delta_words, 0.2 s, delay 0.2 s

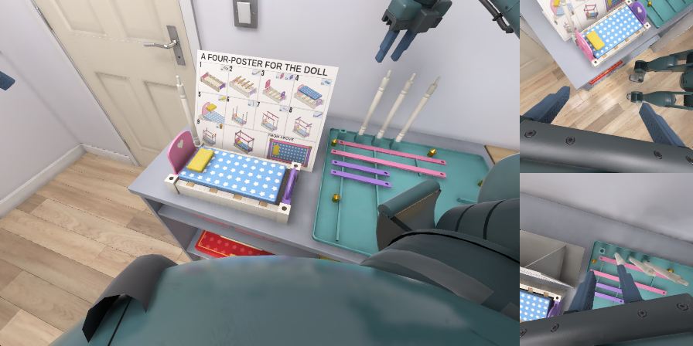R 328 201 568, -4 97 23, 98 0 19, 34. L -366 141 250, 41 90 18, 39 0 -92, 110. Base. Head -27 49. Camera 495, 0 76 65, 100 0 0

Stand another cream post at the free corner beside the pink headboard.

R right 29 down 10 away 13 tipaway 1 ccw 1 L right 0 E501500
